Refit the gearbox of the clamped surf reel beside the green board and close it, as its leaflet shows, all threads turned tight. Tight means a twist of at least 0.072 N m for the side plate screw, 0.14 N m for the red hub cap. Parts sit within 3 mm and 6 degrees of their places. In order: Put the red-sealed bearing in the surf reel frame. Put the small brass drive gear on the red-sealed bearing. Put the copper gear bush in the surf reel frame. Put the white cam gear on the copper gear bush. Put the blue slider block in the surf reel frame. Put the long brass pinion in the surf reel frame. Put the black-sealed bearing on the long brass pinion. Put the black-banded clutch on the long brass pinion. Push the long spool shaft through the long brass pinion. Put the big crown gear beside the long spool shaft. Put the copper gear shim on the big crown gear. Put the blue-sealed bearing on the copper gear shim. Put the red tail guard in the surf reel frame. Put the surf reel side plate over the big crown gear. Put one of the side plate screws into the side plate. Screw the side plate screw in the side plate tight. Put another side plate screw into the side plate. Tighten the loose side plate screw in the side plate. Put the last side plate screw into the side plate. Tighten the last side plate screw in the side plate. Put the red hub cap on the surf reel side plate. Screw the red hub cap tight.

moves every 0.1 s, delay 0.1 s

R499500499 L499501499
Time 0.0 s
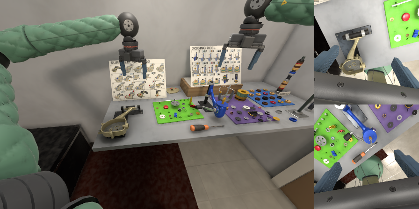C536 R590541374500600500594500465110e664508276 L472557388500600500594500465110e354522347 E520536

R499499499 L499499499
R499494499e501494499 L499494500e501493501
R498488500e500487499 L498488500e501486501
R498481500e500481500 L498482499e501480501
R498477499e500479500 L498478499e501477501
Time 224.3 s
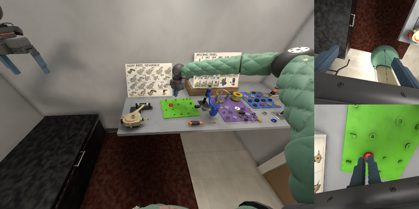C542 R537636425500600500559500419007e631543353 L368554360500600500600500506110e309535257 E496541

R450500475500466500500
R450501475500466500500
R450501475499466500500e472498513
R450501474499466501500e470497513
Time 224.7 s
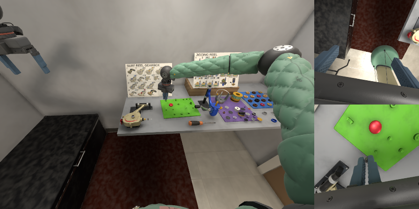C542 R515635414500600500591500458007e621543359 L368554360500600500600500506110e309535257 E496541

R450500474500466501500e467496513
R450501474500466500500
R450501475500466500500
R450500475500466500500
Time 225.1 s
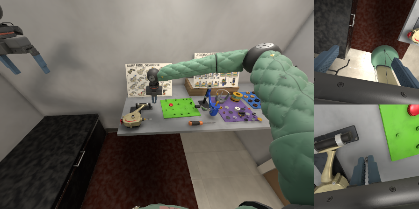C542 R494635403500600500600500506007e607542365 L368554360500600500600500506110e309535257 E496541

R450500475500466501500
R450500474500466501500e458499510
R451500475500466500500
R449500474500466500500
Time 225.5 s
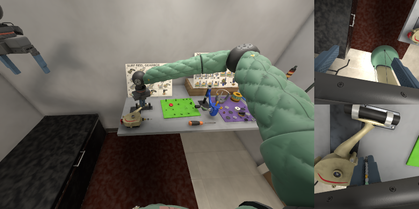C542 R473634393500600500586500552007e591544369 L368554360500600500600500506110e309535257 E496541

R450502475499469500500
R451502475499471500500
R459503480500473501500e459501503
R469506484500475501500
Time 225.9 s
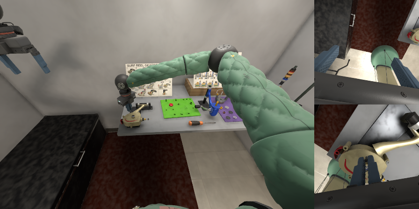C542 R452634382500600500553500585007e572546373 L368554360500600500600500506110e309535257 E496541

R483510492500482501500
R494513497500489500500
R500510501500495500500
R501506501
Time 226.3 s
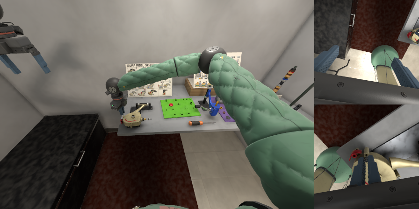C542 R443637377500600500528500596007e564547373 L369554360500600500600500506110e310535257 E496541

R501502501
hold
hold
hold
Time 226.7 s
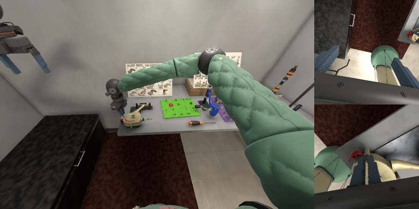C542 R443638377500600500527500596007e564548373 L369554360500600500600500506110e310535257 E496541

R501501502
R501500502
hold
hold
hold
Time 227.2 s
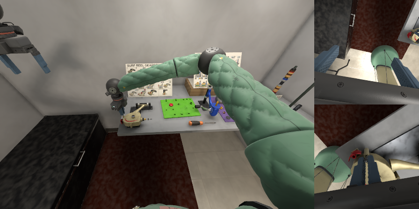C542 R443637378500600500527500596007e564548373 L369554360500600500600500506110e310535257 E496541

R501505501
R501508500
R501511500
R501511501
R501508502
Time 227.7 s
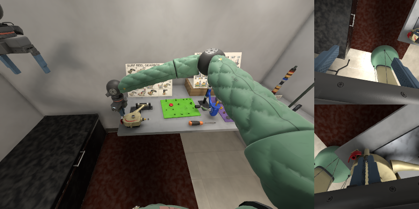C542 R443640377500600500527500596007e564549373 L368554360500600500600500506110e310535257 E496541

hold
hold
hold
R501504500500522500500
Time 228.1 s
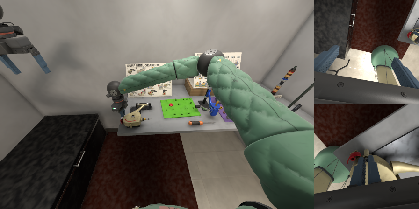C542 R443641378500600500527500596007e564550374 L368554360500600500600500506110e309535257 E496541

R501504500500544500500
R501504500500555500500e497496500
R501504500500556500500e496495500
R501504500500556500500e496494499
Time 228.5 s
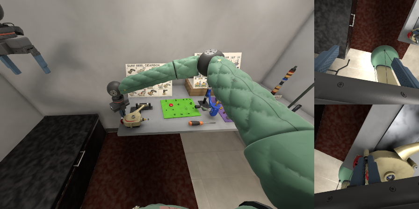C542 R443642377500600500576500565007e563550374 L368555360500600500600500506110e310536257 E496541

R501503500500557500500
R501503501500556500500
R501503501500558500500
R501503501500558500500
